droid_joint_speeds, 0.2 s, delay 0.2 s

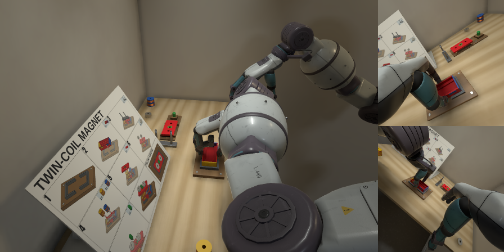R joints 14 40 17 130 53 -90 -1, 514 -384 154, 0 0 -100, 94 33 0, 119, tips 21 -14 152, 30 130 154, 6 130 155. L joints 80 11 -88 99 29 -92 95, 634 -185 45, -2 -4 -100, -99 -14 3, 26, tips 22 -26 153, 22 -88 155, 9 -55 79. Torso joints 525. Base. Camera 523 478 570, 22 -81 -54, -96 -27 0

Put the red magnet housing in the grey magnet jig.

[0.00, 0.00, 0.01, 0.00, 0.00, 0.00, 0.00, 0.00, 0.000, 0.000, 0.000, 0.000, 0.000, 0.000, 0.000, 0.000, 0.000, 0.01, -0.01, -0.01, -0.01, 0.01, 0.00, 0.01, 0.92, 0.000, 0.000, 0.000, 0.000, 0.000, 0.000, 0.000, 0.000, 0.000, 0.000, 0.000, 0.000, 0.00]
